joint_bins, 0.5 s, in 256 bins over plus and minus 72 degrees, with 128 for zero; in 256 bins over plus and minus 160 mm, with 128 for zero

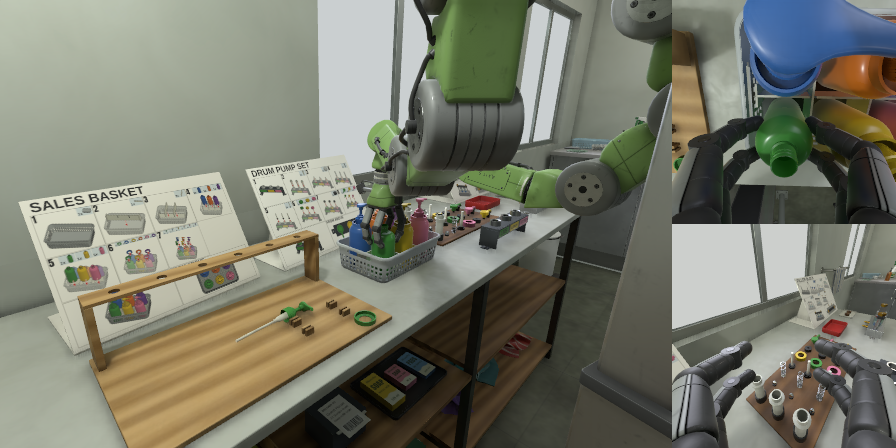R joints -8 -24 53 69 102 56 -39, 627 -289 1079, 79 -56 -24, -58 -82 0, 68, tips 18 -42 146, 18 42 146, -18 42 147, -18 -42 147. L joints -26 2 52 45 137 123 -90, 504 -11 943, 0 0 -100, 27 -96 0, 43, tips 19 29 146, 18 -29 146, -18 -29 146, -18 30 146. Torso joints 834. Base. Camera -221 522 1276, 84 -45 -31, -48 -88 0

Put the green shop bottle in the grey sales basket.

128 128 128 128 128 128 128 138 128 128 128 128 128 128 128 128 128 128 128 128 128 128 128 128 128 128 128 91 128 140 131 128 110 133 128 109 133 128 146 133 128 128 128 128
